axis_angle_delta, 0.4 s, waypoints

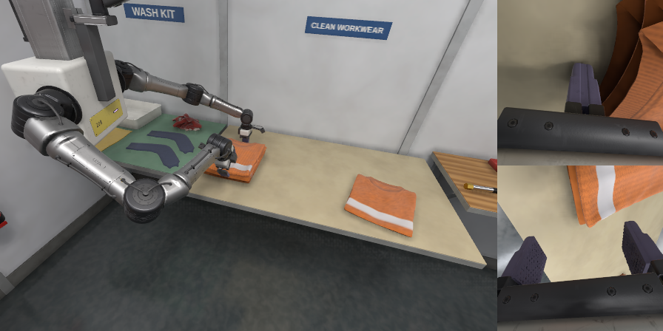R 543 16 971, 13 56 -82, 18 80 57, 94. L 605 481 818, 0 -1 -100, -24 -97 1, 0. Base. Camera 631 -840 1555, 0 82 -57, 100 3 5

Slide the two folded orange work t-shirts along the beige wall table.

right position: 0.0 -0.1 0.0; rotation: -0.01 -0.02 -1.00 0.8
left position: 0.0 -0.1 0.0; rotation: -0.86 0.48 -0.18 0.7
base: -0.4 -1.7 0.0
